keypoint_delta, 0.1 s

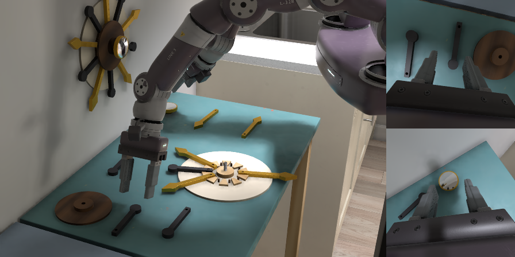R -29 626 1548, -48 76 44, 69 2 72, 52. L -115 662 1024, -15 92 -36, -92 1 39, 50. Base. Camera 1550, 1 45 89, 100 -1 0

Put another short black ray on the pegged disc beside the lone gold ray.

R500500500 L490500490501500500503501505 B500500500
